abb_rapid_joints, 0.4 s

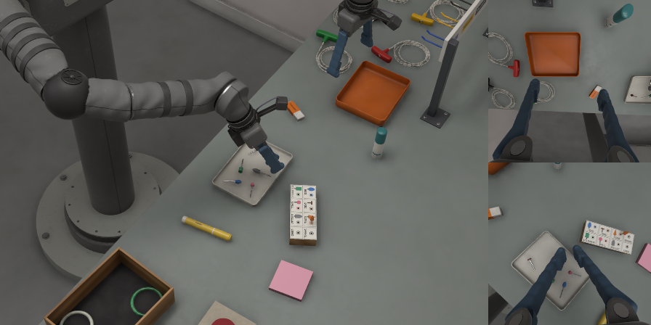R joints 87 12 -106 79 91 -58 -158, 638 69 72, 34 30 -89, 89 -40 21, 16. L joints 71 52 -61 84 122 -127 77, 582 389 161, 0 0 -100, 8 -100 0, 124. Camera 1396 -809 1581, -42 44 -79, 70 72 2
T_ROB_R: MoveAbsJ [87.3,11.9,-105.9,79.3,90.8,-58.5,-157.6], vmax, fine, tool0;
T_ROB_R: g_MoveTo 16.0;
T_ROB_L: MoveAbsJ [71.0,52.1,-61.5,84.0,122.1,-127.3,77.4], vmax, fine, tool0;
T_ROB_L: g_MoveTo 124.0;

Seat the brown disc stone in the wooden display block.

T_ROB_R: MoveAbsJ [86.3,-7.0,-107.3,59.1,121.6,-89.6,-170.6], vmax, fine, tool0;
T_ROB_L: MoveAbsJ [70.9,52.1,-61.4,84.0,122.1,-127.2,77.3], vmax, fine, tool0;
